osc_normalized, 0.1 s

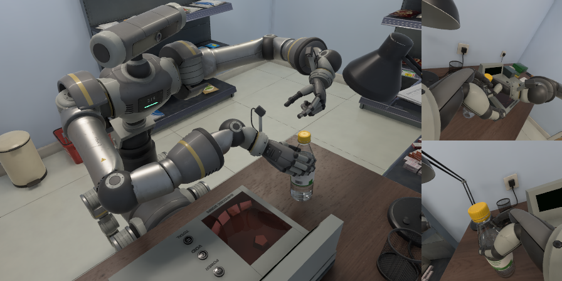R 693 188 155, 23 85 -47, 96 -26 0, 47, tips 14 11 105, 18 67 105, 2 74 106, -11 73 102, -23 66 92. L 614 238 245, -34 -82 -46, -92 39 0, 36, tips 13 -6 105, 13 -73 105, 5 -37 63, -8 -34 56, -18 -33 50. Camera 1021 -383 661, -64 51 -58, 65 76 -6

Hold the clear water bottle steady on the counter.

[-0.107, -0.003, -0.002, 0.000, 0.000, 0.048, 0.19, -0.004, -0.015, 0.006, -0.001, 0.011, 0.000, 0.001, 0.006, 0.000, 0.000, 0.000, 0.000, 0.000, 0.000, 0.000, 0.000, 0.000, 0.000, 0.000, 0.000, 0.000, 0.11, 0.000, 0.000, 0.000, 0.000, 0.000, 0.000, 0.000, 0.000, 0.000, 0.000, 0.000, 0.000, 0.000, 0.000, 0.000]
